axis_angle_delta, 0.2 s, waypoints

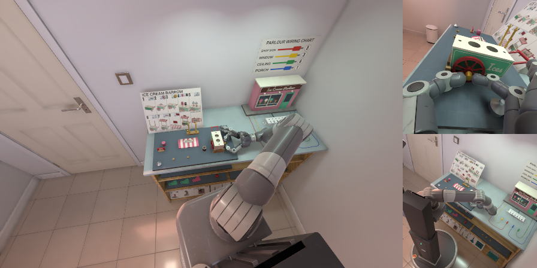R 490 -230 49, 29 93 -23, 95 -24 22, 10, tips 0 -19 158, 30 110 168, 0 13 160, -30 111 168. Base. Head -21 52. Camera 10 129 882, 58 -23 -78, -36 -93 0

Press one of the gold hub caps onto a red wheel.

position: 0.1 0.4 0.0; gripper: 0.0; thumb: 0.0 0.2 -0.1; index: 0.0 0.0 0.0; middle: 0.0 -0.3 -0.1; ring: 0.0 0.0 0.0
base: 0.0 0.0 0.0
head: 0.1 0.0
